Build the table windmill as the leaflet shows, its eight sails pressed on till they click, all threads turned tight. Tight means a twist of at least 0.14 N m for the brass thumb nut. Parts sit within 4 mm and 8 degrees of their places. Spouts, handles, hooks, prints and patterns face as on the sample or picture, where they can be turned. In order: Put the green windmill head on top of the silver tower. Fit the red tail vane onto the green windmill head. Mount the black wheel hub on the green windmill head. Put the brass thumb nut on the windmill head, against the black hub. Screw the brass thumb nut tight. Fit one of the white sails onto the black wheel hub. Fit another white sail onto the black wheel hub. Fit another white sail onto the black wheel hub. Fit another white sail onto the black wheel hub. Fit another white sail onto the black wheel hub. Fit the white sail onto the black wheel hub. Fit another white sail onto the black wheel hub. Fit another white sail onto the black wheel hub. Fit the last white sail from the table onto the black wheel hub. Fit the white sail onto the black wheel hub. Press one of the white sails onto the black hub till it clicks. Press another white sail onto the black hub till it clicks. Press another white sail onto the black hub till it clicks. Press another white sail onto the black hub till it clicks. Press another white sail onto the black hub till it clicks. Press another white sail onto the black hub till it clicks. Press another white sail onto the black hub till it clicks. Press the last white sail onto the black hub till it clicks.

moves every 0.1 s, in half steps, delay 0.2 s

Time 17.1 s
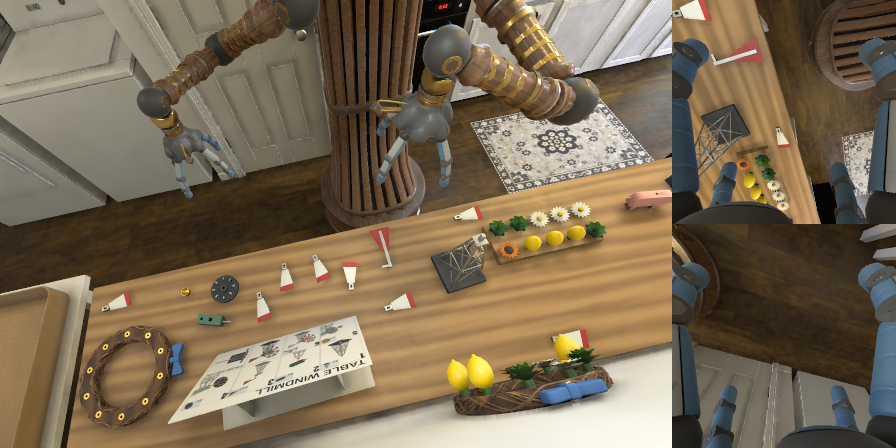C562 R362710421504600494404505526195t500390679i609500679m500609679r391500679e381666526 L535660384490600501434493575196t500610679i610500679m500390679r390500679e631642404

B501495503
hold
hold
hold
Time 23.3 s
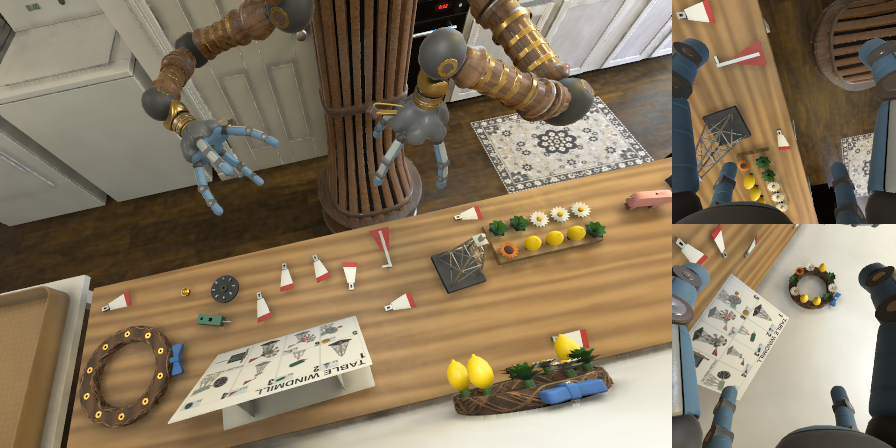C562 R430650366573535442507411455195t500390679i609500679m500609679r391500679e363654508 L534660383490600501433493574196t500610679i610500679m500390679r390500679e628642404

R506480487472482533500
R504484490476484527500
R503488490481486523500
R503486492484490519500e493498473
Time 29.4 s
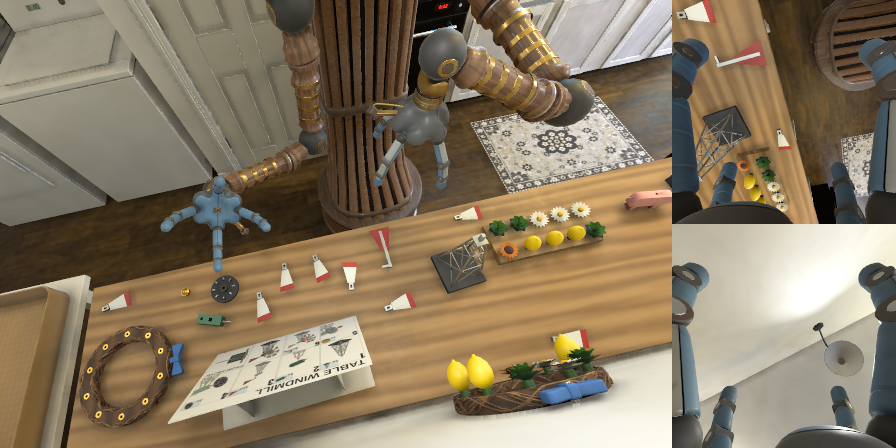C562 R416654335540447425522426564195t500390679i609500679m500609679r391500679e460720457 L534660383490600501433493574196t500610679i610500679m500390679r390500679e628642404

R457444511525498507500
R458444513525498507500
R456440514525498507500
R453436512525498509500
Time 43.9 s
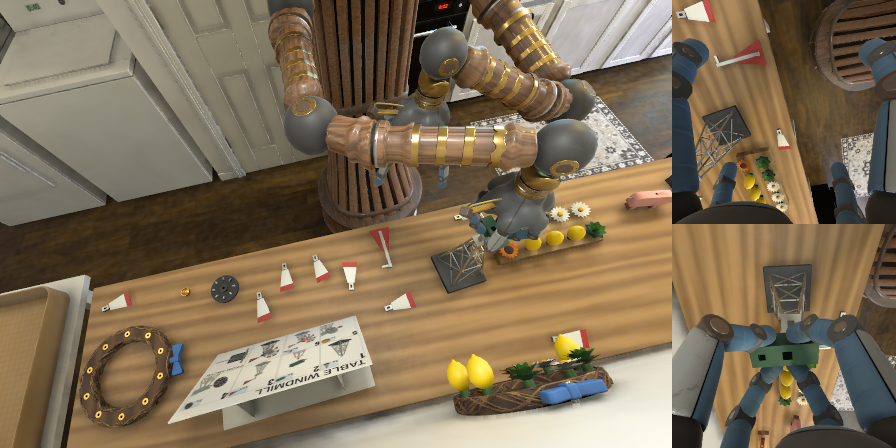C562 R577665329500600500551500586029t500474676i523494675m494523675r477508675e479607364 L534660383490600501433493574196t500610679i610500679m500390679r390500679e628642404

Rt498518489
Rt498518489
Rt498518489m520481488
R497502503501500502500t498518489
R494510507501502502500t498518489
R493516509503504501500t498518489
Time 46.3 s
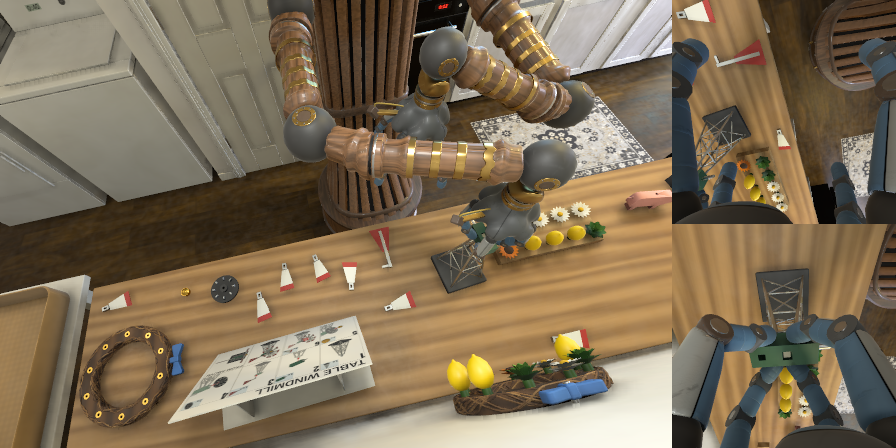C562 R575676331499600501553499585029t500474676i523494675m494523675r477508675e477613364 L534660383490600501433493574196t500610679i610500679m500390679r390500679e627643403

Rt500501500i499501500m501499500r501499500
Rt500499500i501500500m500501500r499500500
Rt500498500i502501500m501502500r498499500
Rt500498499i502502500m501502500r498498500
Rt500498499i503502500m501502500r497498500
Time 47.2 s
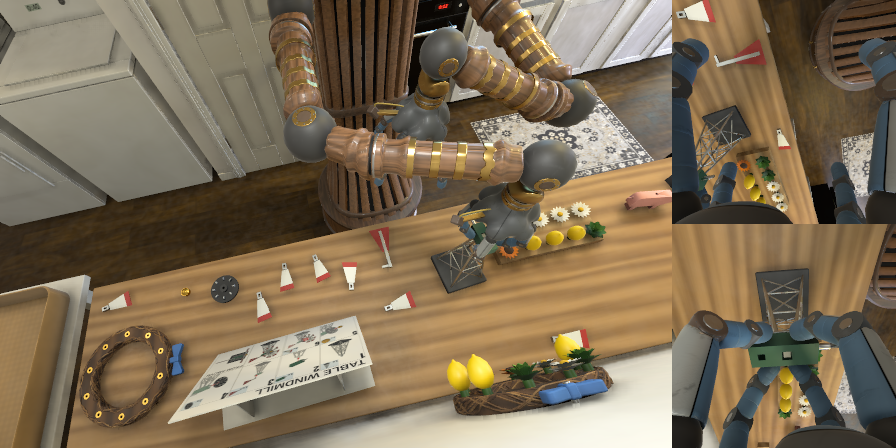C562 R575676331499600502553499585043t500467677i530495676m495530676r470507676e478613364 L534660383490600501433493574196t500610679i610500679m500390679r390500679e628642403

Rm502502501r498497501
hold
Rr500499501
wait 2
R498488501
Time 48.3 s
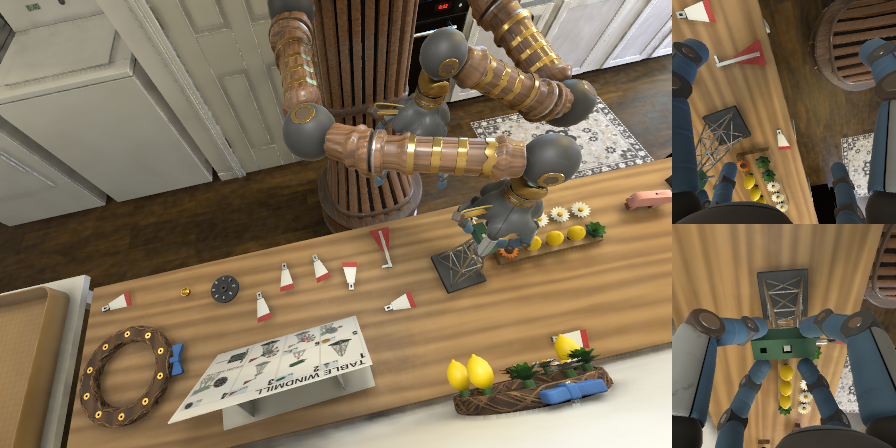C562 R575671330499600501553500585055t500462679i537500679m500537678r463500679e477610364 L534660383490600501433493574196t500610679i610500679m500390679r390500679e628641403

R433440458484500492500e431474495
R422454452482500492500e418480499
R419462449482500492500e416488501
R421460450482500492500e418492505
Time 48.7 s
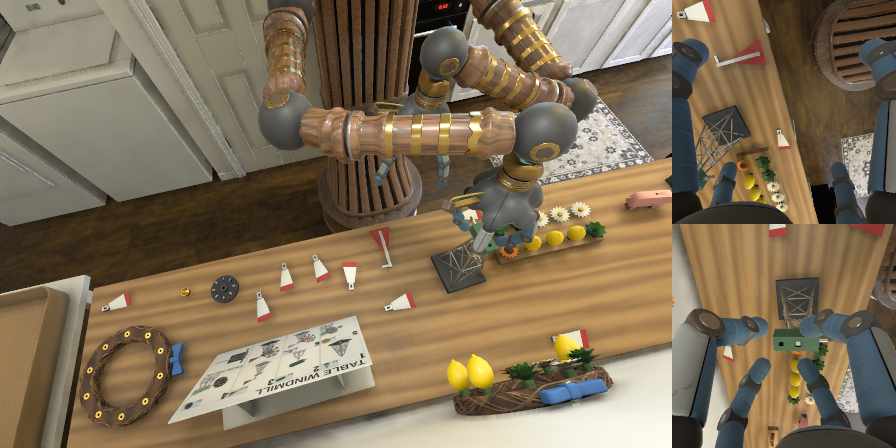C562 R566656324503600491553506584055t500462679i537500679m500537678r463500679e465602363 L534660383490600501433493574196t500610679i610500679m500390679r390500679e628641404

R421460450482500492500e421492508
R424462451482500492500e427492510
R433466456487500494500e442494511
R445470464490500496500e456496509
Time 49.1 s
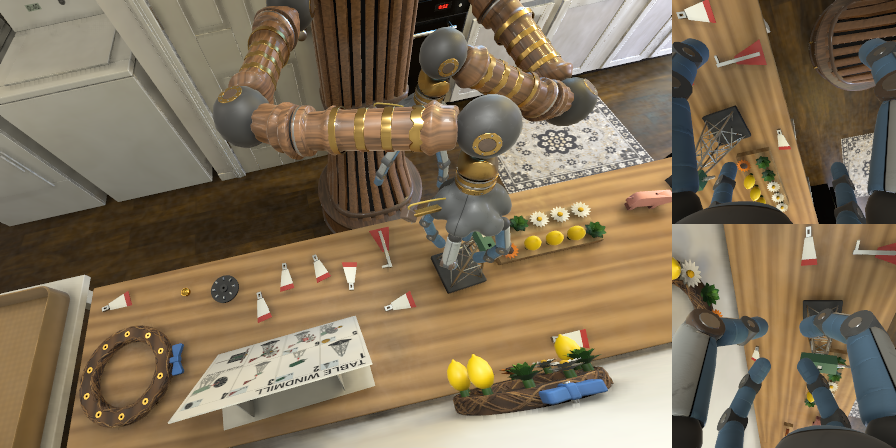C562 R549648311509597477554514583055t500462679i537500679m500537678r463500679e446599364 L534660383490600501433493574196t500610679i610500679m500390679r390500679e628641404

R462480476e473498507
R478488487
R491494495
hold
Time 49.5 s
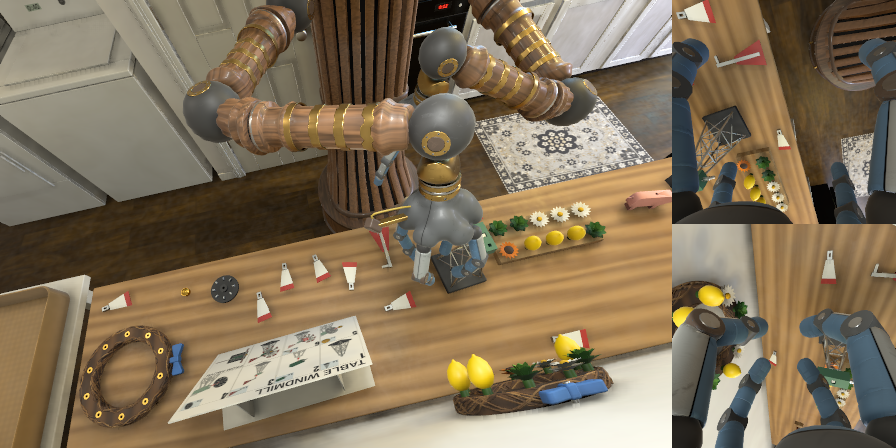C562 R536642303513594470555519582055t500462679i537500679m500537678r463500679e434597367 L534660383490600501433493574196t500610679i610500679m500390679r390500679e628641404

hold
hold
hold
hold
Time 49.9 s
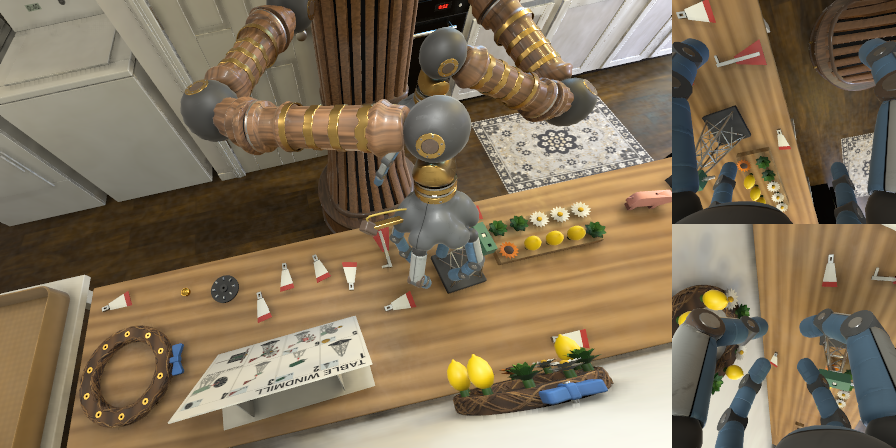C562 R535641302513594470555519582055t500462679i537500679m500537678r463500679e434597367 L534660383490600501433493574196t500610679i610500679m500390679r390500679e628641403

R502498504
hold
R503498503
hold
R502498504
hold
Li502500499r498500499
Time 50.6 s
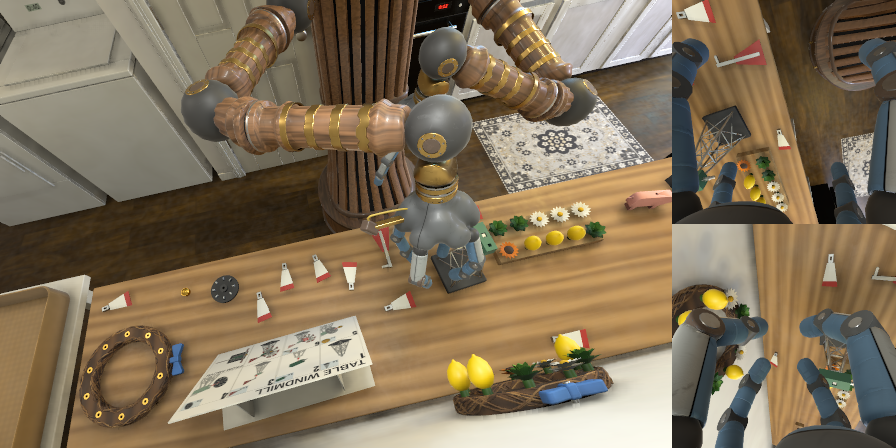C562 R535641302512594470555519582055t500462679i537500679m500537678r463500679e434597367 L534660383490600501433493574196t500610679i610500679m500390679r390500679e628641403

Li512500495r488500495
Li521500490r479500490
Li525500486r475500486
Li520500487r480500487
Li515500490r485500490
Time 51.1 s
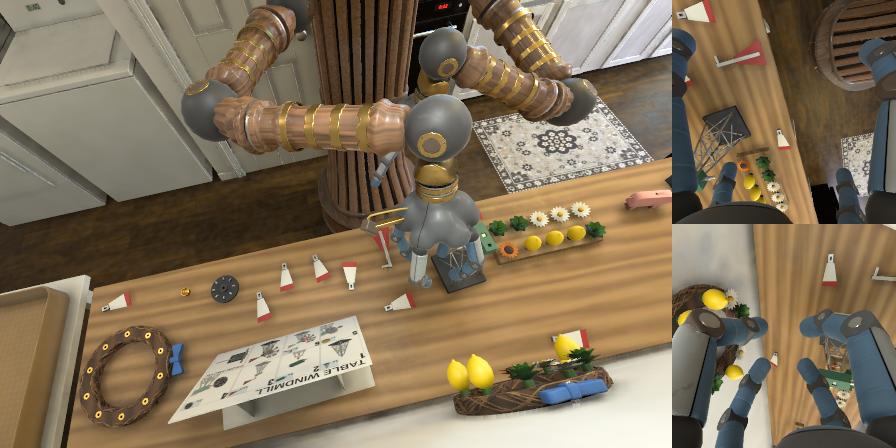C562 R535641302512594470555519582055t500462679i537500679m500537678r463500679e434597367 L534660383490600501433493574196t500610679i625500672m500390679r375500672e628641403

Li509500493r491500493
Li507500495r493500495
hold
L500504500t500495500m500506500
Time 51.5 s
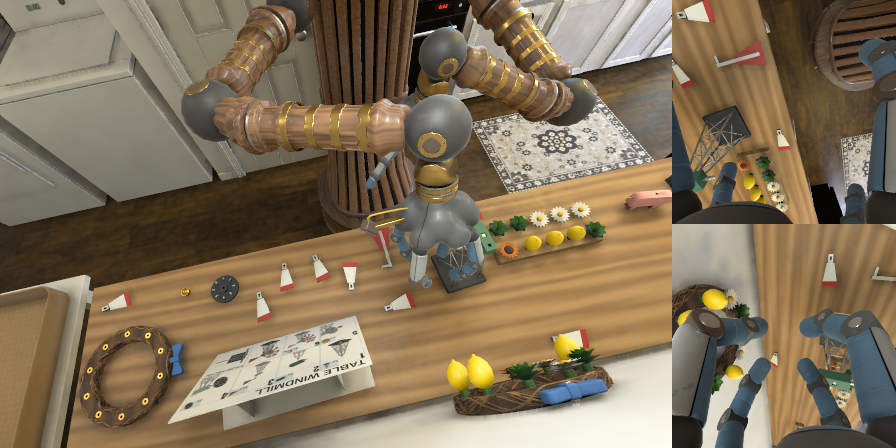C562 R535641302512594470555519582055t500462679i537500679m500537678r463500679e434597367 L534660383490600501433493574196t500610679i643500660m500390679r357500660e628641403

L498514494500502500500t500489500m500511500e505494502
L495524487500510500500t500488500m500512500e513478501
L492530481497520499500t500491500m500511500e515474500
L492534480496528500500t500494500m500511500e517464500
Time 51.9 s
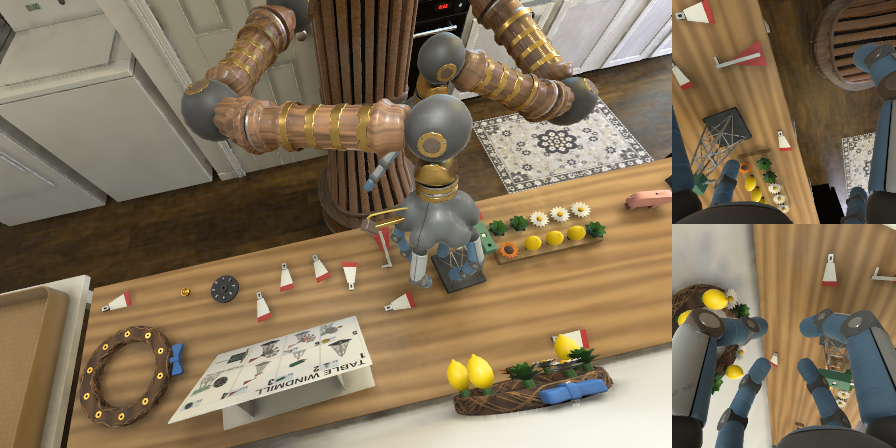C562 R535641302512594470555519582055t500462679i537500679m500537678r463500679e434597367 L533662382491600501434493575183t500602679i646500657m500399679r354500657e629641404

L492532481496534500500t500495500m500511500e521446498
L493530483496536500500t500495500m500511500e520434496
L493528483496538500500t500493500m500511500e514444497
L493528483496538500500t500492500m500511500e501478497
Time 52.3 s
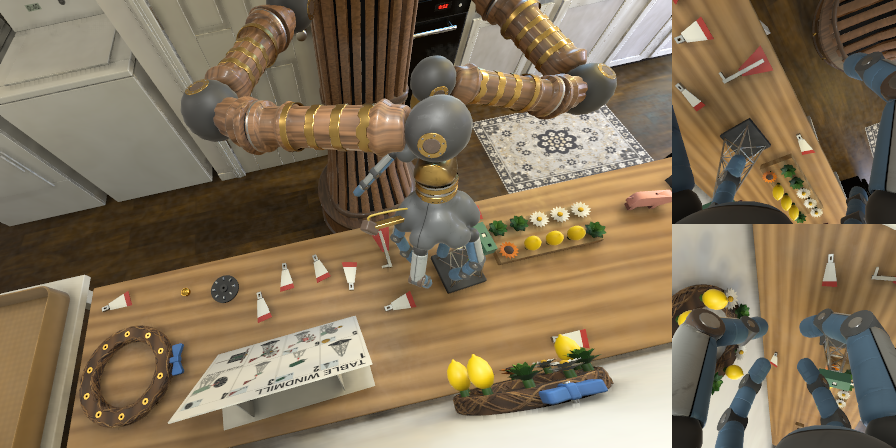C562 R535641302512594470555519582055t500462679i537500679m500537678r463500679e434597367 L531670377492600501453496588161t500592679i646500657m500412679r354500657e632632403

L493528483496536500500t500492500m500511500e495502498
L493530483497536499500t500492500m500512500e492510497
L493528483497538499500t500492500m500512500
L491528484497538499500t500492500m500512500
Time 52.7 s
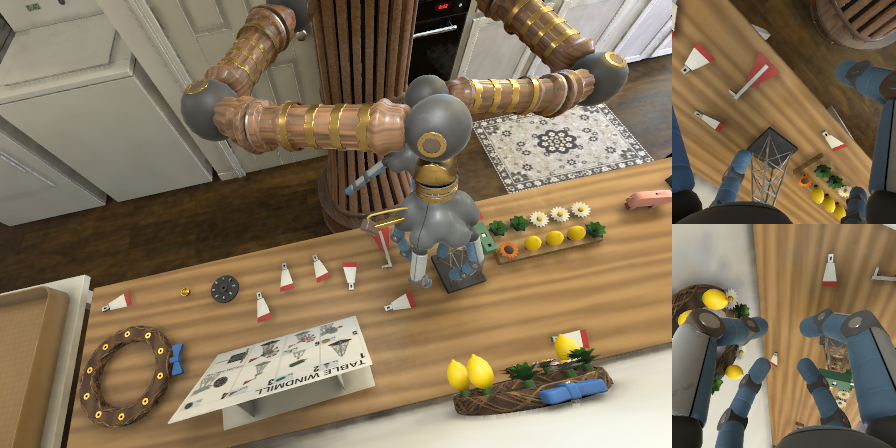C562 R535641302512594470555519582055t500462679i537500679m500537678r463500679e434596367 L530677373493600500480498598138t500583679i646500657m500425679r354500657e633625402

L492530486497536499500t500492500m500512500
L494530485496536500500t500492500m500512500
L493528483496538500500t500490500m500512500
L493528483497538499500t500489500m500513500e489500494
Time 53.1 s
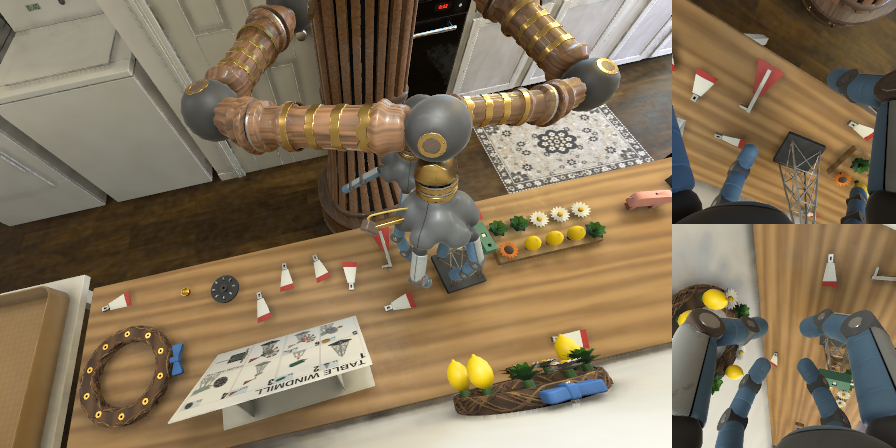C562 R535641302512594470555519582055t500462679i537500679m500537678r463500679e434596367 L528684369494600501509500600114t500573679i646500657m500440679r354500657e630627401

L491528484497536499500t500488500m500513495
L493528483497536499500t500488500m500513490
L493528483497536499500t500487499m500511487
L493528483497536499500t500487497m500512488
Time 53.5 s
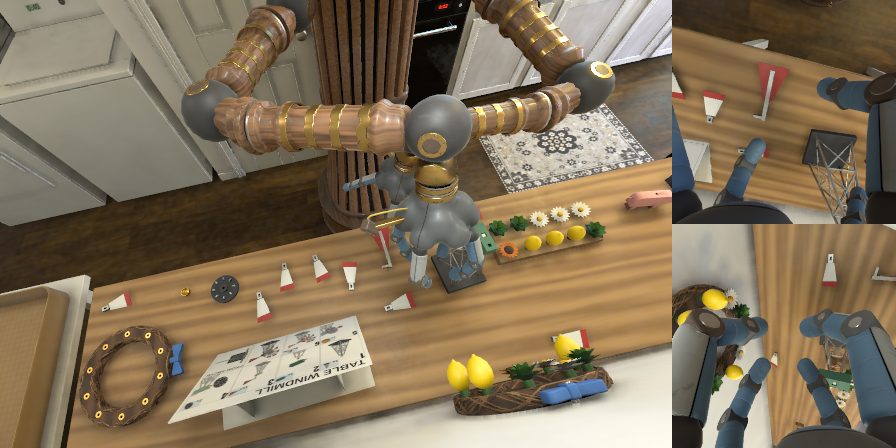C562 R535641302512594470555519582055t500462679i537500679m500537678r463500679e434597367 L526690364495600501537501593084t500559679i646500657m500456677r354500657e627628400

L493528483497538499500t500487493m500511493
L494530485497538499500t500489491m500511497
L492530486497536499500t500491489m500511499e484500493
L493528483497536499500t500488490m500505499e482500492
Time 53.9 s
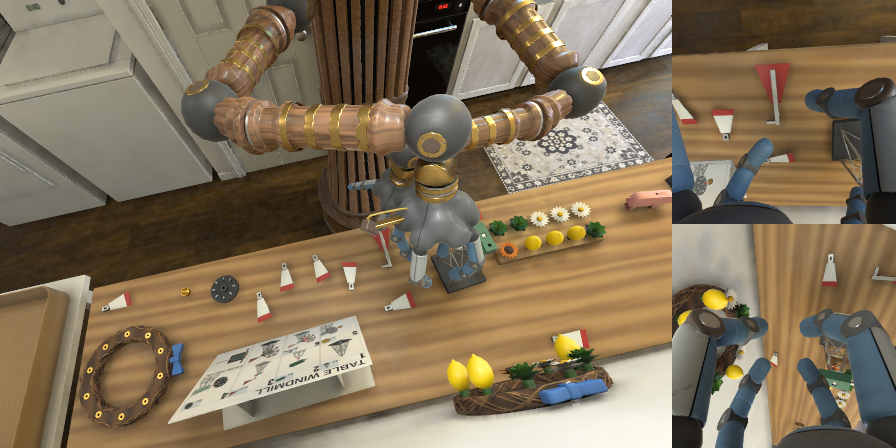C562 R535641302512594470555519582055t500462679i537500679m500537678r463500679e434597367 L525697360497600501563502578053t500542674i646500657m500470663r354500657e624630399

L493528483497538499500t500490494m500505500e481520497
L493528483497538499500t500492497m500503500e480528497
L494530485497536499500t500495499e479516496
L494530485497536499500t500495500
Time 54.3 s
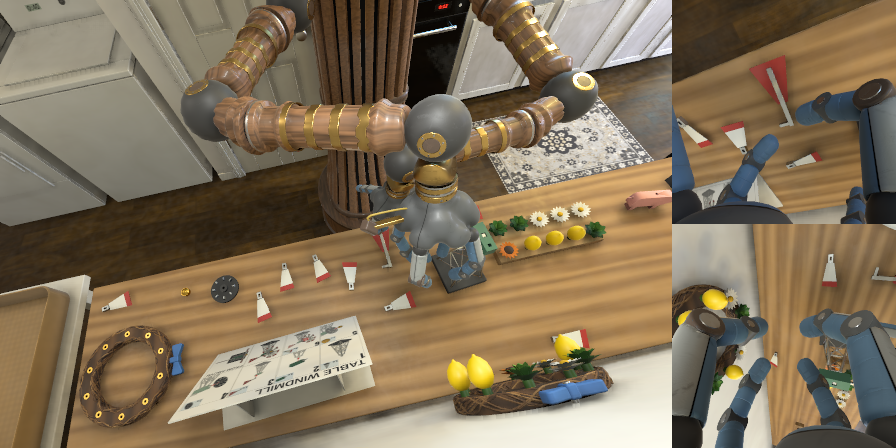C562 R535641302512594470555519582055t500462679i537500679m500537678r463500679e434597367 L523704356498600501582501557032t500529663i646500657m500478663r354500657e621632397

L495532487497538499500t500496500
L494540490499534498500t500495500
L495550489499528498500t500498499i499500501m500504498r501500501
L497548493497518499500t500495496i495500504m500510494r505500504
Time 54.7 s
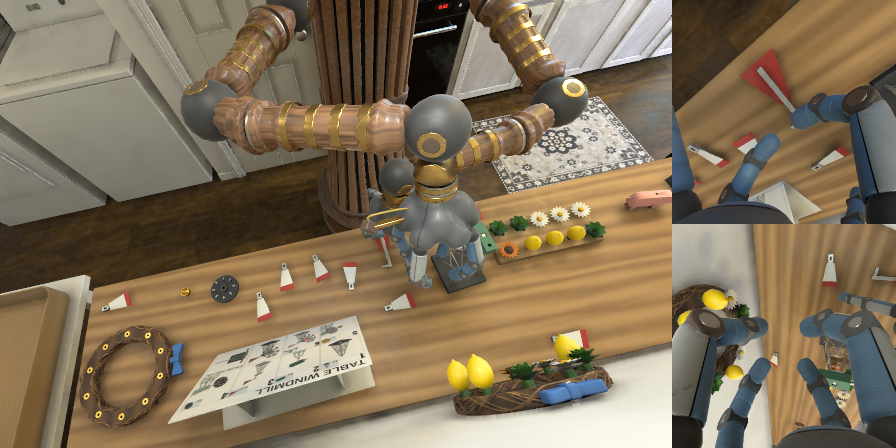C562 R535641302512594470555519582055t500462679i537500679m500537678r463500679e434596367 L521711352499600500595501531024t500523663i646500657m500480663r354500657e617634397

L499536498498508501500t500499499i499500500m500502499r501500500
R502498504 L501520502t500499501i501500499m500497502r499500499
L503508501e497500499
hold
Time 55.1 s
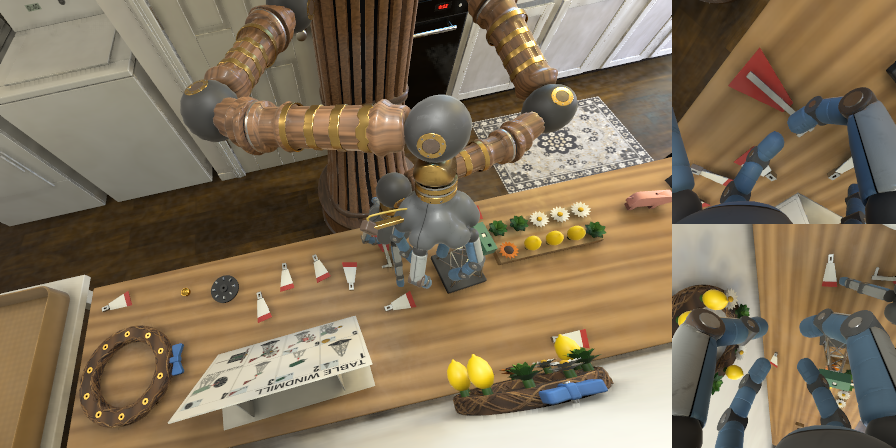C562 R535641302512594470555519582055t500462679i537500679m500537678r463500679e434596367 L521721351500600500598500520015t500520661i643500660m500485660r357500660e614639397

hold
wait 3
L502496504
hold
hold
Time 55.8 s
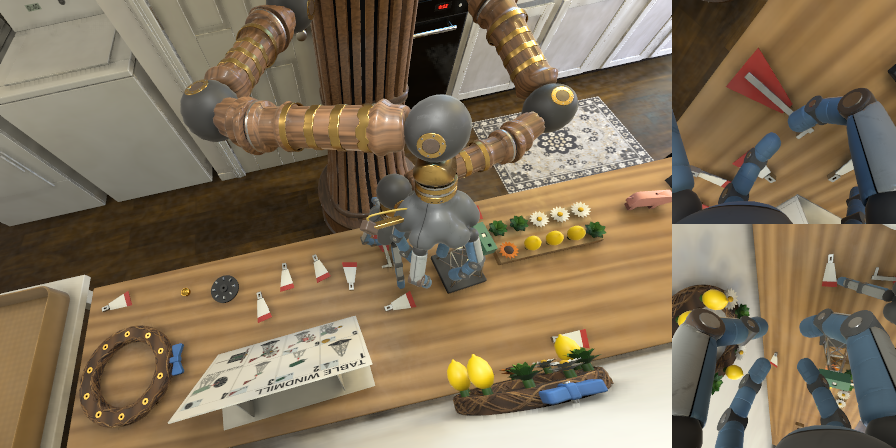C562 R535641302512594470555519582055t500462679i537500679m500537678r463500679e434597367 L521722350500600500598500520020t500520663i646500657m500481663r354500657e614638397

hold
L502508504
L500518504
L499534503499500498500
L498546501499498498500
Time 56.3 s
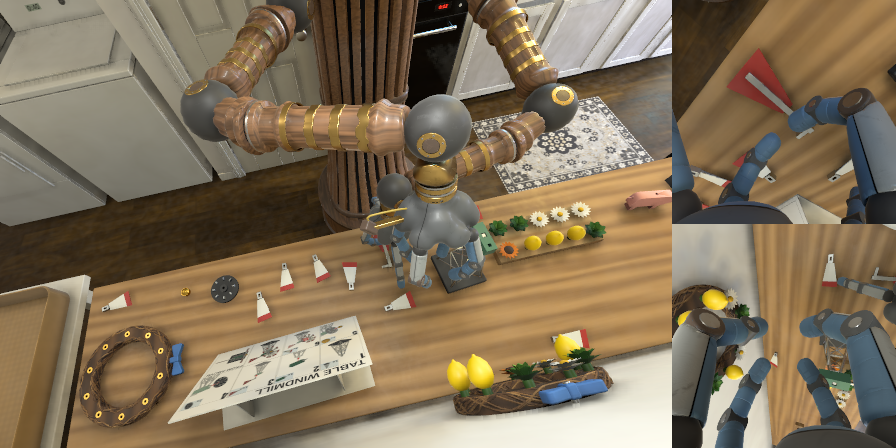C562 R535641302512594470555519582055t500462679i537500679m500537678r463500679e434597367 L521722351500600500598500520020t500520663i646500657m500481663r354500657e614639397

L499546503
L501538502
L501524502
L502514504e496504500
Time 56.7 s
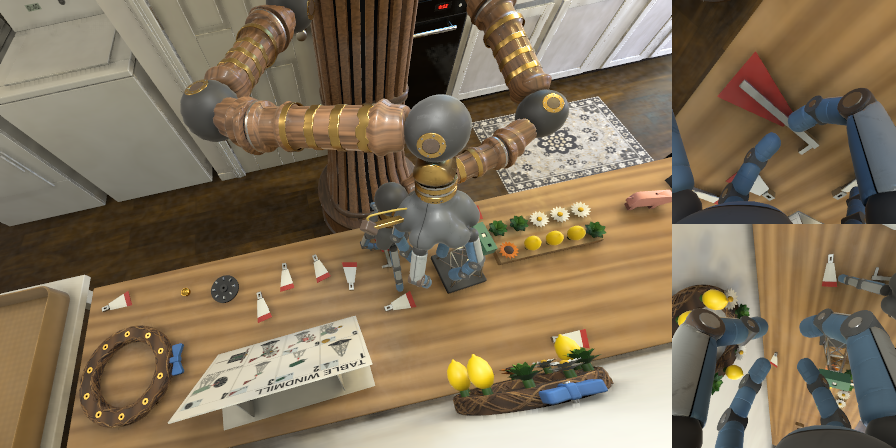C562 R535641302512594470555519582055t500462679i537500679m500537678r463500679e434597367 L520731351501600500598499521020t500520663i646500657m500481663r354500657e612644398

L502506504
hold
hold
Lt500498500m500503500
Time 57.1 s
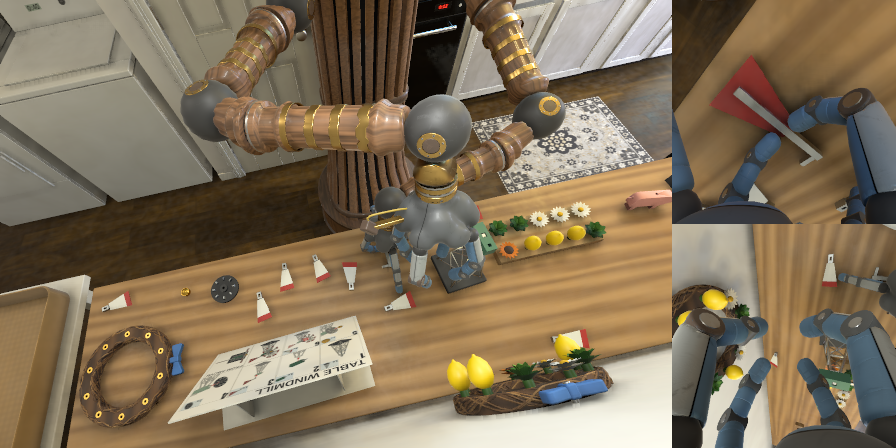C562 R535641302512594470555519582055t500462679i537500679m500537678r463500679e434597367 L520735351500600500598500521020t500520663i646500657m500481663r354500657e611645398

Lt500495500m500505500
Lm500505500
Lt500495500m500505500
Lt500495500m500505500
Lt500495500m500505500
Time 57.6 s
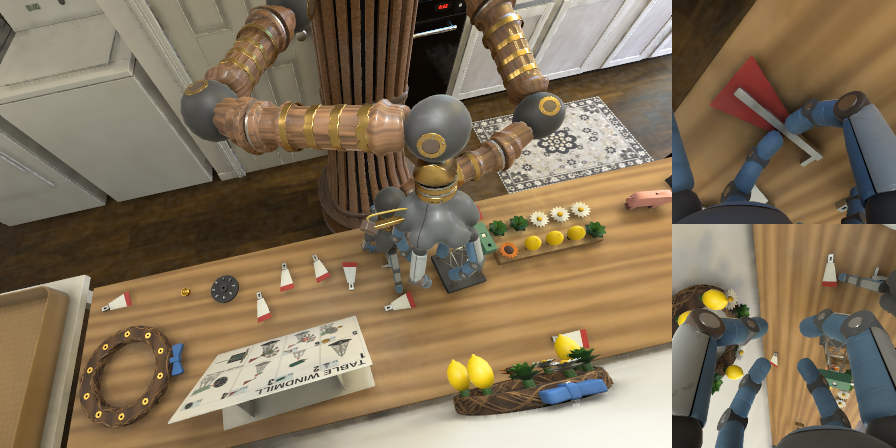C562 R535641302512594470555519582055t500462679i537500679m500537678r463500679e434597367 L520735351500600500598500521011t500515663i646500657m500485663r354500657e611645398

Lt500495500m500505499
Lt500500499m500501499
Lt500490491i496500503m500517486r504500503
Lt500480480i493500506m500530469r507500506
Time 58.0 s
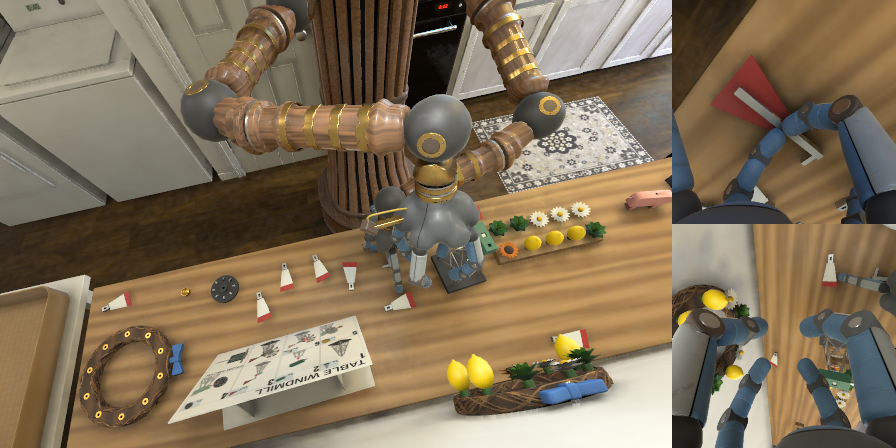C562 R535641302512594470555519582055t500462679i537500679m500537678r463500679e434597367 L520735351500600500598500521003t500511664i646500657m500489664r354500657e611645398

Lt500473472i492500506m500538455r508500506
Li492500506r508500506
Lt500473472i492500506r508500506
Li492500505r508500505
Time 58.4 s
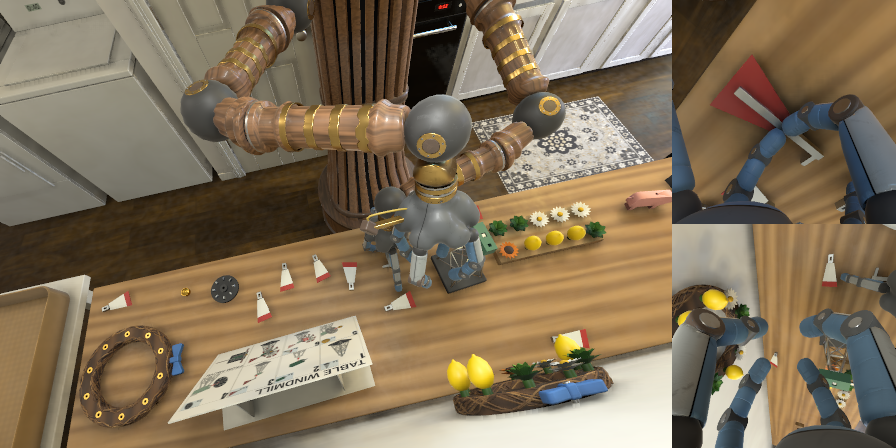C562 R535641302512594470555519582055t500462679i537500679m500537678r463500679e434597367 L520735351500600500598500521003t500511663i639500663m500489663r361500663e611645398

Li492500505r508500505
L501500502t500479480i495500503m500532468r505500503
Lt500492494i502500499m500513491r498500499
Lt500501500i505500497m500499500r495500497
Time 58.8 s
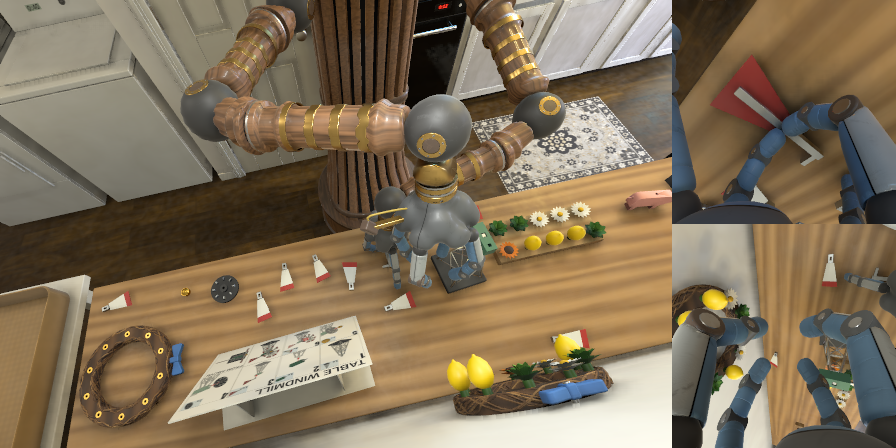C562 R535641302512594470555519582055t500462679i537500679m500537678r463500679e434597367 L520735351500600500598500521003t500511663i629500669m500489663r371500669e611645398

Lt500502500i505500497r495500497
Lt500502500m500497500
Lt500503500m500496500
Lt500506500i503500498m500494500r497500498
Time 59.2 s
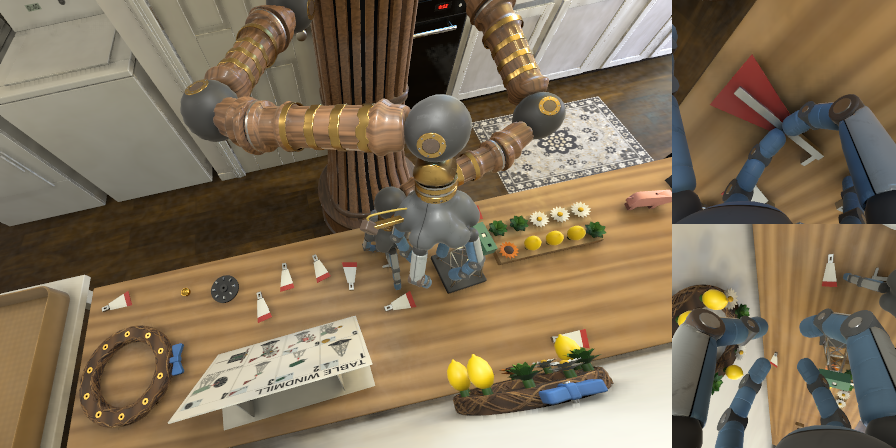C562 R535641302512594470555519582055t500462679i537500679m500537678r463500679e434597367 L520735351500600500598500521004t500512663i633500667m500488663r367500667e611645398

Lt500506500i507500495m500493500r493500495
Li509500493m500495500r491500493
Li508500494r492500494
Li506500495r494500495
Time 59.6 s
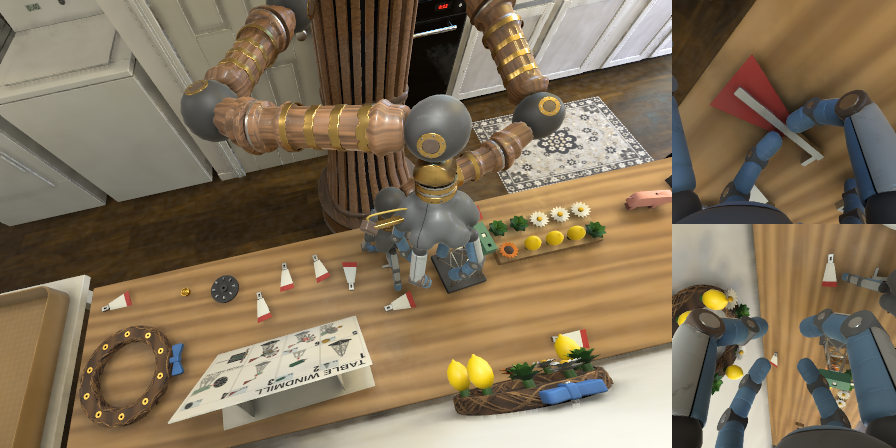C562 R535641302512594470555519582055t500462679i537500679m500537678r463500679e434597367 L520735351500600500598500521017t500518663i638500664m500482663r362500664e611645398

hold
hold
Li503500497r497500497
L501496502
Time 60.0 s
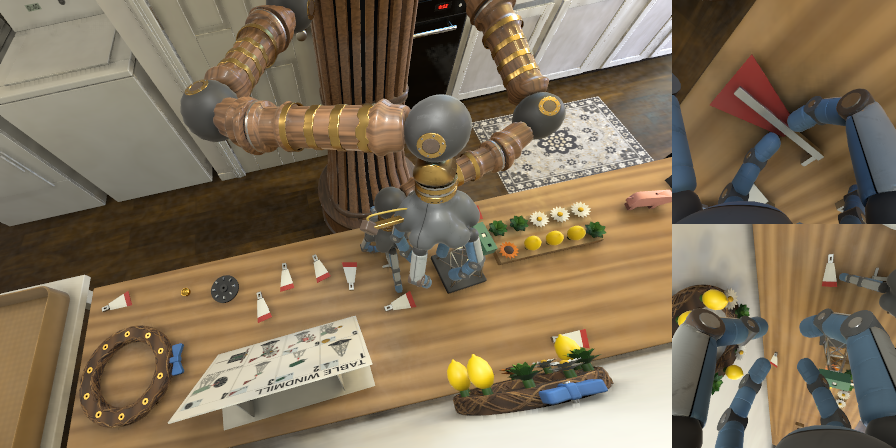C562 R535641302512594470555519582055t500462679i537500679m500537678r463500679e434597367 L520735351500600500598500521020t500519663i643500660m500480663r357500660e611645398

L501488502
L501478502
L501462502
L502450504
L502454504
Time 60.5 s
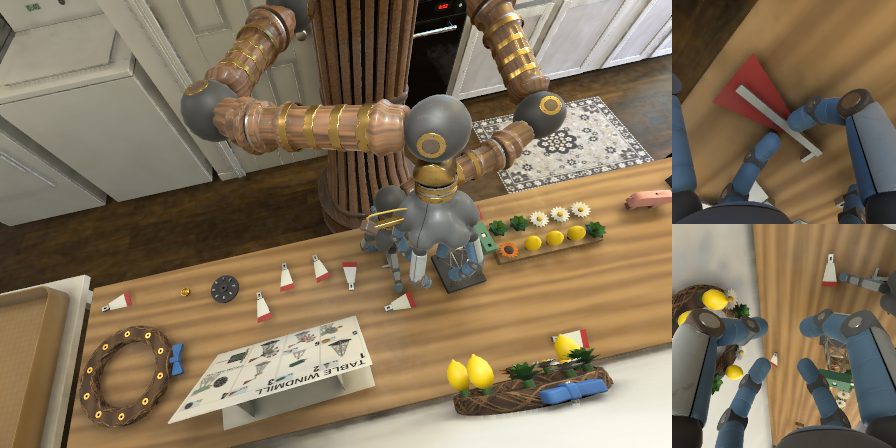C562 R535641302512594470555519582055t500462679i537500679m500537678r463500679e434597367 L520733351500600500598500521020t500519663i643500660m500480663r357500660e612644398

L503470501
L503486501
hold
L501498502
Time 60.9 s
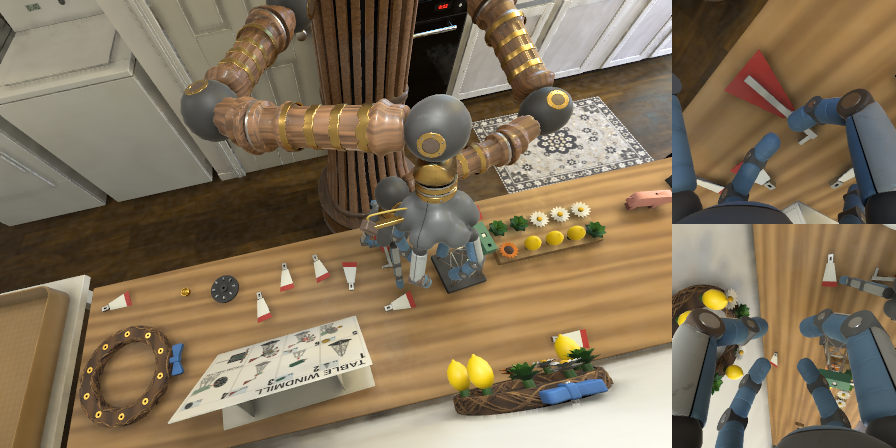C562 R535641302513594470555519582055t500462679i537500679m500537678r463500679e434597367 L520725351500600500598500521020t500519663i643500660m500480663r357500660e613641397

hold
L501500502
L501512502e496502500
L501524502e496508502
L503538501e496522506
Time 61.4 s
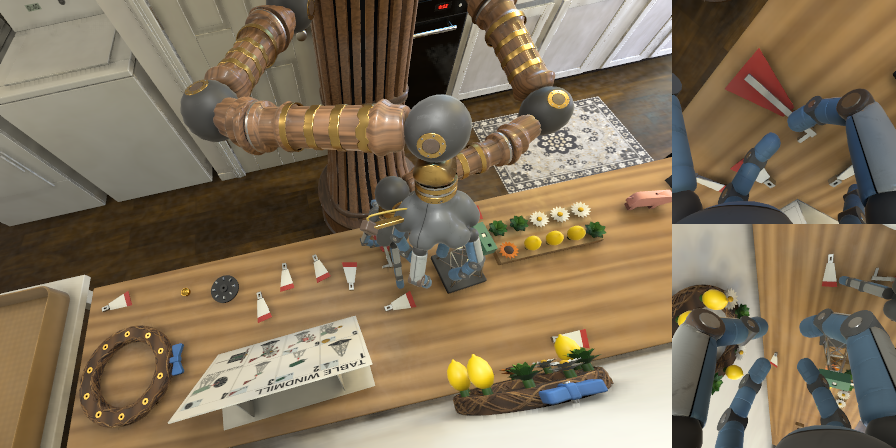C562 R535641302512594470555519582055t500462679i537500679m500537678r463500679e434597367 L520724351500600500598500521020t500519663i643500660m500480663r357500660e613640397

L503546503e494526507
L502538504
L501522502
L501508502
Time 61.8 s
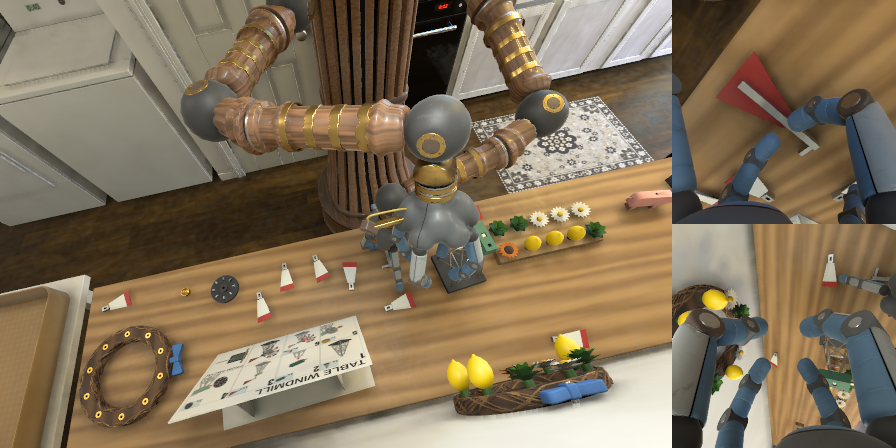C562 R535641302512594470555519582055t500462679i537500679m500537678r463500679e434597367 L521732351500600500598500521020t500519663i643500660m500480663r357500660e612644398

hold
hold
Lt500494500i503500498m500505500r497500498
hold
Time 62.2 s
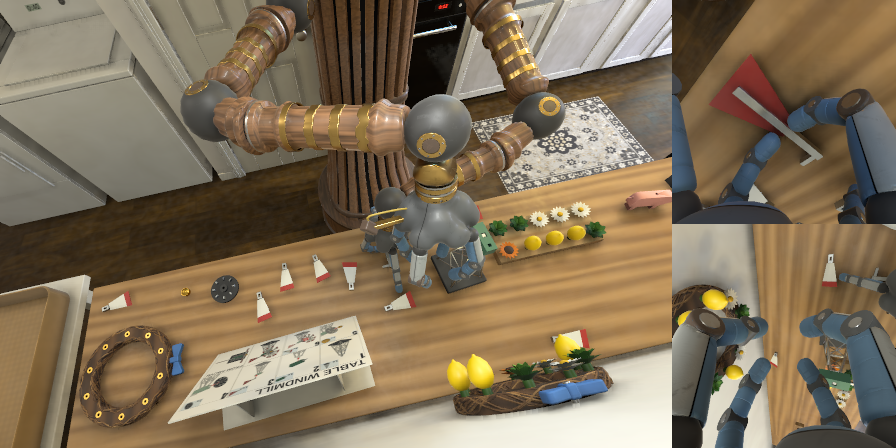C562 R535641302512594470555519582055t500462679i537500679m500537678r463500679e434597367 L521735351500600500598500521020t500519663i643500660m500480663r357500660e611645398

Lt500494500m500505500
Lt500494499m500506499
Lt500495500m500506500
Lt500495500m500505500
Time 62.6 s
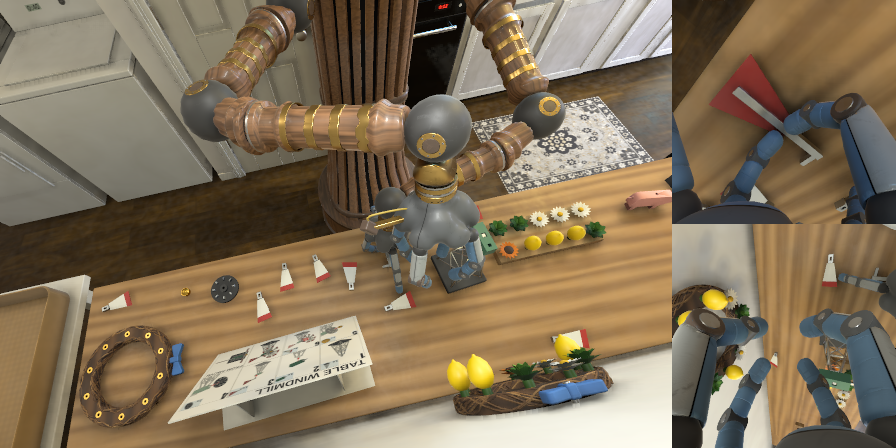C562 R535641302512594470555519582055t500462679i537500679m500537678r463500679e434597367 L521735351500600500598500521008t500513663i645500658m500485663r355500658e611645398

Lt500500499m500501499
Lt500497496i498500502m500506495r502500502
Lt500495496i496500504m500508495r504500504
Li495500504m500508495r505500504
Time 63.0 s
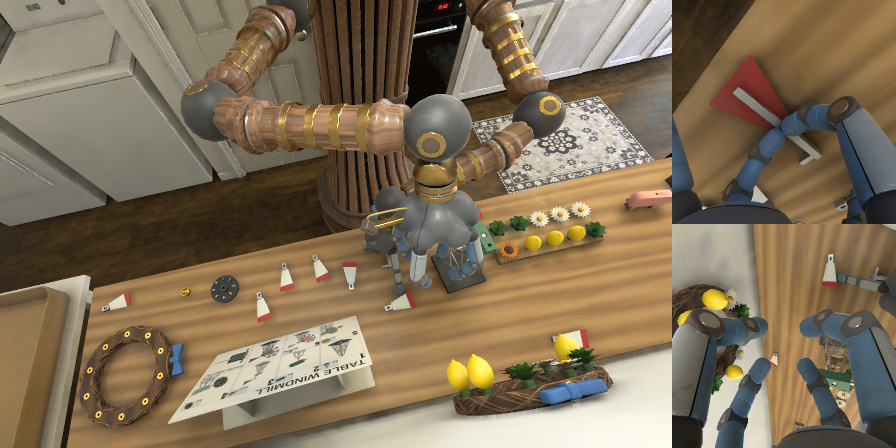C562 R535641302512594470555519582055t500462679i537500679m500537678r463500679e434597367 L521735351500600500598500521003t500510664i646500657m500488664r354500657e611645398

Lt500493496i495500504r505500504
Li498500502m500509493r502500502
Lt500493495i497500502m500510493r503500502
Lt500496497i499500501m500505496r501500501
Lt500501500i500500499m500501500r500500499
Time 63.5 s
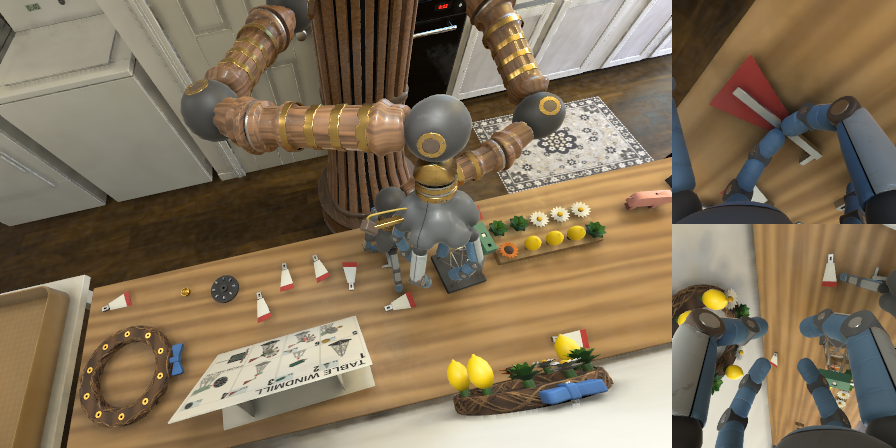C562 R535641302512594470555519582055t500462679i537500679m500537678r463500679e434597367 L521735351500600500598500521003t500510664i641500662m500488664r359500662e611645398

Li502500498m500499500r498500498
Lt500502500i501500499m500498500r499500499
Lt500503500m500497500
Lt500504500m500496500
Lt500508500i502500498m500493500r498500498
